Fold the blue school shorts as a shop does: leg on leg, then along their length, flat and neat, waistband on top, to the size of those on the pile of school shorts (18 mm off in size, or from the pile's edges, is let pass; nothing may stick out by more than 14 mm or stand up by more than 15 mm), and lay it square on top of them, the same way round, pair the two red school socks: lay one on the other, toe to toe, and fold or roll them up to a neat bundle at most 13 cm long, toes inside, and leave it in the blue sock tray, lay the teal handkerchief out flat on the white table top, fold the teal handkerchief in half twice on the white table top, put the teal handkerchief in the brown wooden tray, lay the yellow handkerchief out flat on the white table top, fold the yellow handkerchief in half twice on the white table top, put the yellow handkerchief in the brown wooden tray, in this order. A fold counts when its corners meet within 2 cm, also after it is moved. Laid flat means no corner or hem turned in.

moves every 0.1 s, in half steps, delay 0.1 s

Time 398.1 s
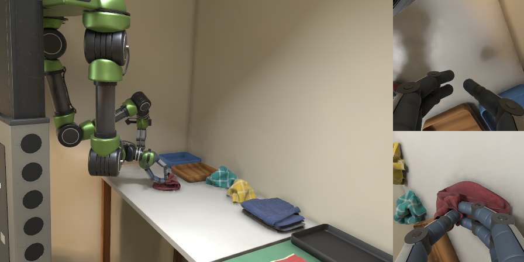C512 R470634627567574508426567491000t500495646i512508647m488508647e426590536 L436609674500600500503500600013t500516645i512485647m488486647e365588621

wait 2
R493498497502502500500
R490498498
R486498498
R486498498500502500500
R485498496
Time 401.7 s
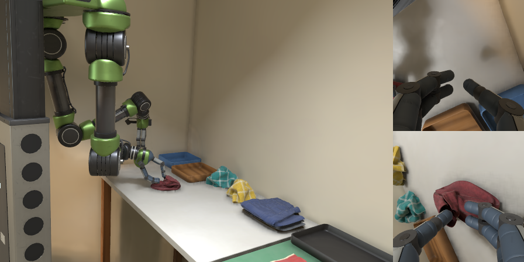C512 R464632626567574507426567492017t500483646i512517647m488517647e426590536 L436609674500600500503500600013t500516645i512485647m488486647e365588621

R479466497498500502500
R481464497499500508500
R483462496498498512500
R487462496498496516500
R489462496498496516500
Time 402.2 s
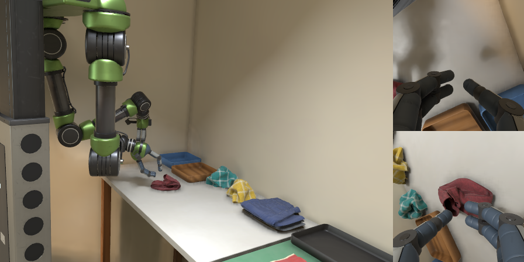C512 R460625626563578507423563491017t500483646i512517647m488517647e426590536 L436609674500600500503500600013t500516645i512485647m488486647e365588621

R491466495498496514500
R493474497500498510500
R498484498499498506500
hold
R500496498
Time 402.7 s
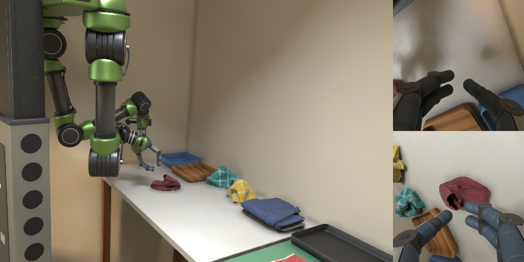C512 R458619625555583507418556489017t500483646i512517647m488517647e426590535 L436609674500600500503500600013t500516645i512485647m488486647e365588621

hold
hold
R508494497499500506500 L500500498500500498500
R517490495498500512500 L499500496
R533484493497500523500 L500500490499500496500
R547482493496498529500 L504502483499500494500
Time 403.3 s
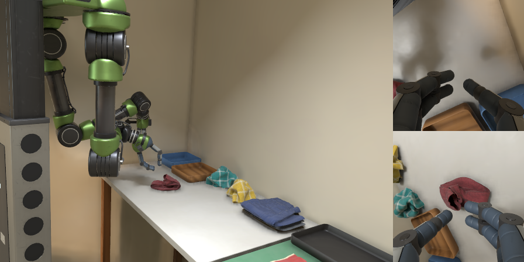C512 R459618625553585507416553489017t500483646i512517647m488517647e426590534 L436610674500600500503500600013t500516645i512485647m488486647e365588621

R560484495495498533500 L507504477499500494500
R567488500495496535500 L510506470499500492500
R571492503495498535500 L512510458498500488500
R574498509495498533500 L516514445499500482500
R574502511495498531500 L520518432499500478500
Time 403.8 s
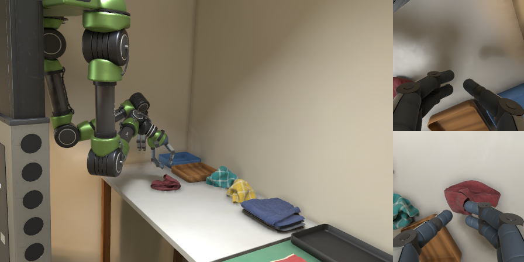C512 R471616625531595504406531486017t500483646i512517647m488517647e427590537 L438611669506600499503501600013t500516645i512485647m488486647e362589619

R575506513494498529500 L525522425501500478500
R571506514494498527500 L528524421501500478500
R565508514494500525500 L530526419501500480500
R556510512494500525500 L532528420499500478500
R548514511494500525500 L533530422499500478500
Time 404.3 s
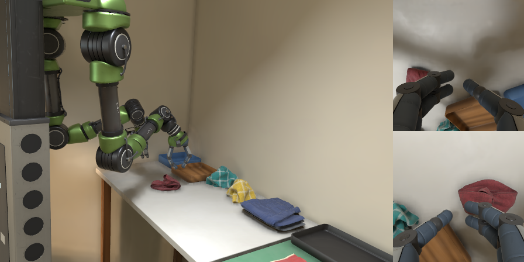C512 R487618628508600500402508484017t500483646i512517647m488517647e432589549 L444616654521598500503500600013t500516645i512485647m488486647e353590614

R540518508497498523500 L535534426499500478500
R529524508501500518500 L538536430499500478500
R521534505502500514500 L543542435498500476500
R516542502502500512500 L544542441498500476500
R510542502502500510500 L537540452499500478500
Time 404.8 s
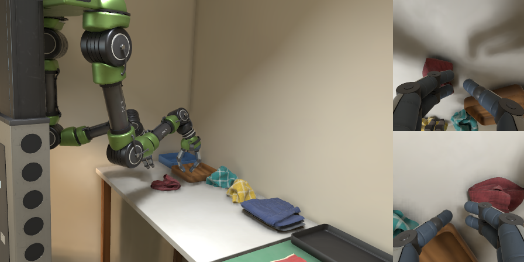C512 R495622630492600498402492484017t500483646i512517647m488517647e439587556 L452623638537593499502500600013t500516645i512485647m488486647e348590613

R506536501501500508500 L529534465500500484500
R502524500501500506500 L517522481
L509510491499500494500
hold
hold
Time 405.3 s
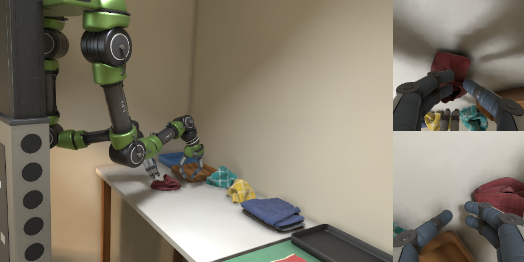C512 R496630630486599498402486483017t500483646i512517647m488517647e441586556 L459630631546589499502500600013t500516645i512485647m488486647e347590613

hold
R498504500 L498504500
R498512500 L498510500
R498522500 L500522500
R498530498 L500528498
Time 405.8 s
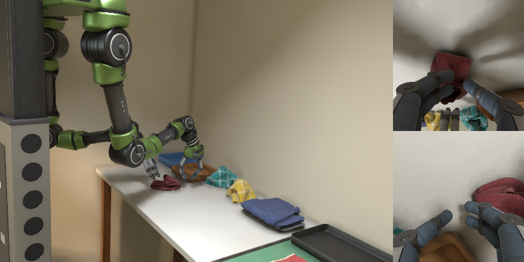C512 R496631630486599498402486483017t500483646i512517647m488517647e441586556 L459631631547588499502500600013t500516645i512485647m488486647e346590613

R498534498 L500534498
R500534498 L500532498
R500528498 L500530498
R500522498 L500522500
hold
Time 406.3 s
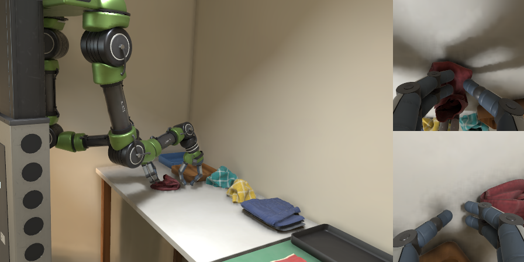C512 R496638630486599498402486483017t500483646i512517647m488517647e440586556 L459638631547588499502500600013t500516645i512485647m488486647e346590613

L498504500
hold
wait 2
R496498499
R492498499
R486498498
